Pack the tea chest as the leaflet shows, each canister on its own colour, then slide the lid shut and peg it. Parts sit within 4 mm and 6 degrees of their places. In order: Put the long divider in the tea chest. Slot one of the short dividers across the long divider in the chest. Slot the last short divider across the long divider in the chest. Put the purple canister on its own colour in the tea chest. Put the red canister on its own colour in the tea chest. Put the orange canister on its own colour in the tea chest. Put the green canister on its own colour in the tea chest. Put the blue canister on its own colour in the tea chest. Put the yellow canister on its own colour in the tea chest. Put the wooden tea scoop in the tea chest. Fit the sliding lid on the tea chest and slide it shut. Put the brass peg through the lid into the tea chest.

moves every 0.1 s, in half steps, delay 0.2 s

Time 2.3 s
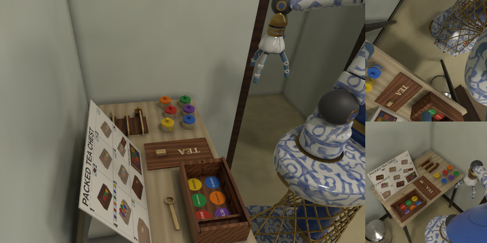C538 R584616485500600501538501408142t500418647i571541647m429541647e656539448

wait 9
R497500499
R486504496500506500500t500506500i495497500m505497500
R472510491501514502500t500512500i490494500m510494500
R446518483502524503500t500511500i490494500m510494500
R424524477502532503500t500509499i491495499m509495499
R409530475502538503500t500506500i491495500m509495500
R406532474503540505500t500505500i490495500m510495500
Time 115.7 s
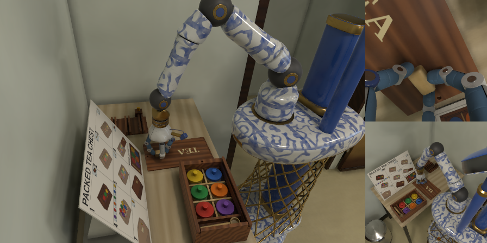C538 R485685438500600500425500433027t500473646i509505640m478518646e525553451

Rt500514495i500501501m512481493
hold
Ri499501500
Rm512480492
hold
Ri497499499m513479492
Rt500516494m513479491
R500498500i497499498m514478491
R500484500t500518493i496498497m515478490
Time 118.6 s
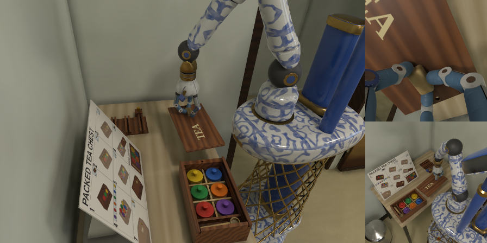C538 R511655468503600500431502572027t500472647i508505640m476515646e556527458

hold
hold
hold
R499508494500502504500
R498518489502502508500
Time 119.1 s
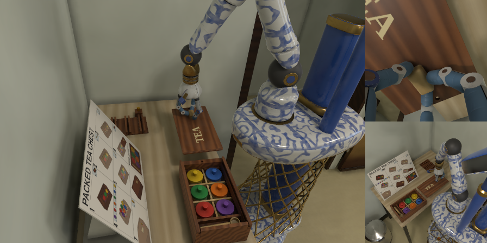C538 R513658469504600501435502576028t500472647i508505640m476515646e554528457

R500520488
R499516491
R501516495498500501500
R501516495
R501514495
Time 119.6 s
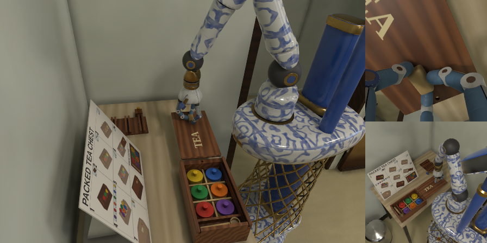C538 R512663467500600502436498577028t500472647i508505640m476515646e552529456

R502514496
hold
R500502500
Ri499498499
hold
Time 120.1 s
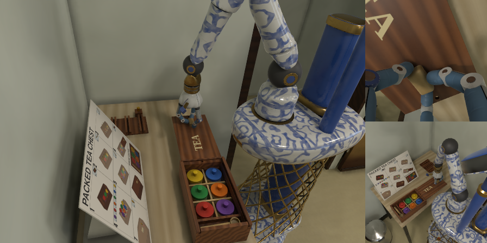C538 R513666466500600501436499577028t500472647i507505640m476515647e548531457

R499500498
R500498496
R499498491503498501500
R502498487
R503500482
R504500475500500500500
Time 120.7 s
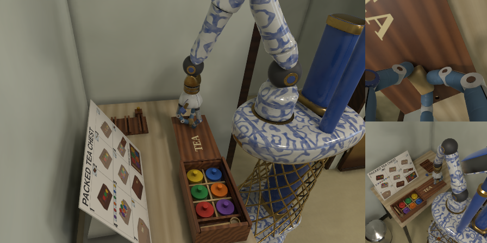C538 R513666465500600502435498576028t500472646i508505640m476516647e549531456

R507500464
R509498448
R511498436
R512500430
R513500435
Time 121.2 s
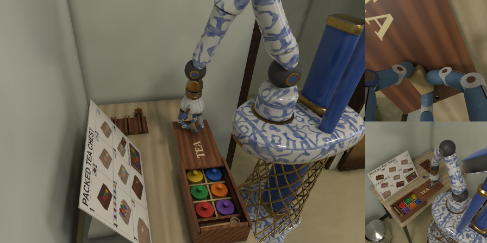C538 R514666456500600502435498576028t500472646i508505640m476516647e550531451

R510500450i500499500e505500481
R507500468e504500491
R501500486
hold
hold
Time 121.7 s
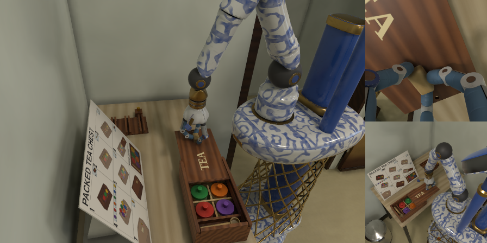C538 R517666441500600502435498576028t500472646i508505640m476516647e552530444

hold
R504500486
R506500471
R509500448
R511498428
R515498415
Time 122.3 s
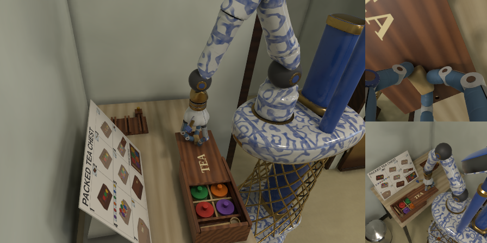C538 R517666439500600502435499576028t500472646i508505640m476516647e553531442

R515500410
R515500410
R515500415
R512500430
R509500448
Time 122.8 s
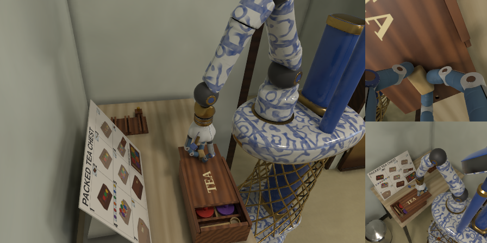C538 R521666416500600502435499576028t500472646i508505640m476516647e557532430

R506500466
R504500479
R503498485
R501498486
hold
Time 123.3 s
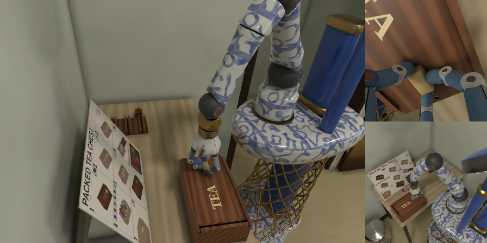C538 R524666403500600502435499576028t500473646i508505640m476516647e560534423

R501500497t499515494i499500500m518484491
R500500500t500505498m505493498
Rt500499500i501500500m499500500
Rt500498500i501500500
Rt500498500i502501500m498500500
Rt500498500i503502500m498500500
Rt500495500i508505502m495501500
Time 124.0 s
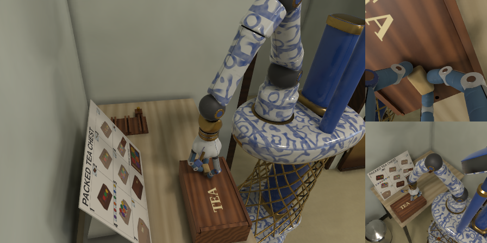C538 R524666401500600502435499576031t500470647i509505641m474518647e560534422

Rt500493500i516509504m493502499
Rt500495500i517509505m495501499
Rt500499500i513508504m499500500
Ri508505502
Rm501499500
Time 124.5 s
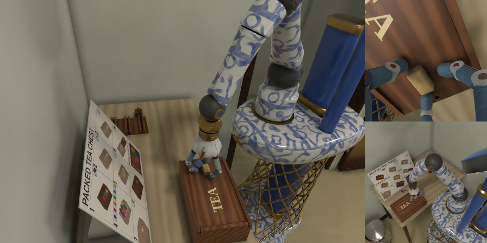C538 R524666401500600502435499576052t500463647i525514645m468519647e560534422

hold
hold
R500484500
R500468500t500503500i498499500m502498500
R501456502t500508500i493496500m507496500
R496450505t500512500i490494500m510494500
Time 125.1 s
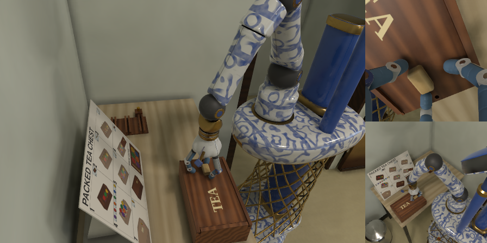C538 R524665401500600502435499576055t500464647i530518646m469518647e561534423

R485458522500498500500t500508500i493496500m507496500
R471474545500496500500t500505498i494496498m507496498
R454490571500494500500t500502500i499499500m502499500
R441502590500492500500t500502499i498499499m503498499
R434510601500492500500t500509497i490494496m510494495
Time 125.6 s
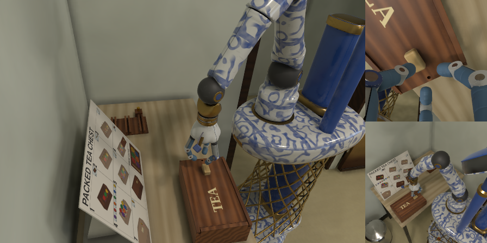C538 R521654406499600501434499575033t500476646i521512646m478512646e565529430

R431514603500492500500t500499500i500500501m500500501
R430514606500490500500t500504499i494497498m506497498
R430514606500490500500t500497503i504502503m496502503
R432514605500492500500t500502500i497498499m503498499
R432514605501492502500t500498501i503502502m496502502
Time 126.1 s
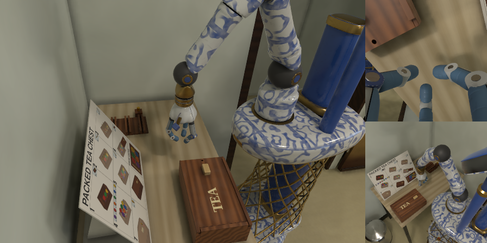C538 R503657432500600501428500570023t500479645i517510645m483509645e553531440

R432514605501490502500
R432514605501490502500t500498501
R429514604501492502500
R430516606500492500500
R432516605498490501500
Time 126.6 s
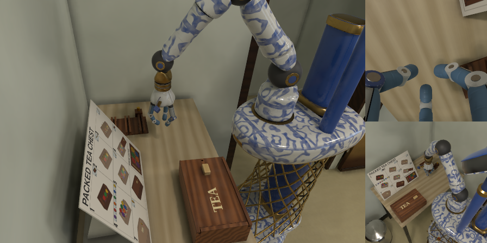C538 R485660461500600501423500564026t500479646i518511646m481510646e539538452

R432514605499490503500
R431514603501492502500
R431516600501492502500
R438522592501492502500
R449526579499494503500
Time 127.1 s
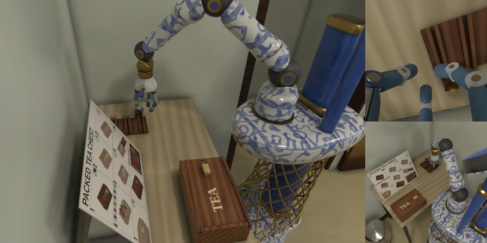C538 R468664486500600500418500558027t500478647i519511646m481511647e526552468

R466528550499496503500
R482528524501498502500
R492516507
hold
hold
